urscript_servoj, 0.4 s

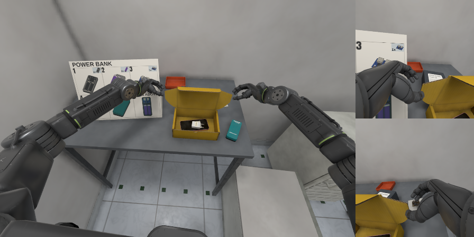R joints 55 39 -57 65 88 -33 31, 692 -190 1025, 12 73 -67, 99 -16 0, 30, tips 13 19 104, 20 61 105, 5 62 105, -8 34 55, -18 33 50. L joints 54 40 -62 77 62 -30 63, 677 152 1025, 19 -72 -67, -97 -25 0, 30, tips 13 -19 104, 20 -61 105, 5 -61 105, -8 -34 55, -18 -33 50. Torso joints 837. Base. Head 7 50. Camera 131 9 1502, 63 8 -77, 12 -99 0
servoj([0.9669, 0.6794, -1.0010, 1.1384, 1.5364, -0.5700, 0.5385]) # right
rq_move(160) # right
set_thumb([0.013, 0.019, 0.104]) # right
set_index([0.020, 0.061, 0.105]) # right
set_middle([0.005, 0.062, 0.105]) # right
set_ring([-0.008, 0.034, 0.055]) # right
set_little([-0.018, 0.033, 0.050]) # right
servoj([0.9497, 0.7021, -1.0766, 1.3484, 1.0835, -0.5157, 1.1010]) # left
rq_move(160) # left
set_thumb([0.013, -0.019, 0.104]) # left
set_index([0.020, -0.061, 0.105]) # left
set_middle([0.005, -0.061, 0.105]) # left
set_ring([-0.008, -0.034, 0.055]) # left
set_little([-0.018, -0.033, 0.050]) # left
set_torso([0.837])
set_base([0.000, 0.000, 0.0000])
set_head([0.1190, 0.8780])

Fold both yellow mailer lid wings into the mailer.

servoj([0.9698, 0.6535, -1.0316, 1.1627, 1.4520, -0.5404, 0.6398]) # right
rq_move(186) # right
set_thumb([0.013, 0.024, 0.103]) # right
set_index([0.020, 0.057, 0.104]) # right
set_middle([0.005, 0.057, 0.104]) # right
set_ring([-0.009, 0.034, 0.055]) # right
set_little([-0.018, 0.033, 0.049]) # right
servoj([0.9445, 0.6471, -1.0732, 1.3341, 1.0063, -0.5261, 1.1555]) # left
rq_move(188) # left
set_thumb([0.013, -0.025, 0.103]) # left
set_index([0.019, -0.057, 0.105]) # left
set_middle([0.005, -0.056, 0.104]) # left
set_little([-0.017, -0.033, 0.050]) # left
set_base([0.000, 0.000, -0.0002])
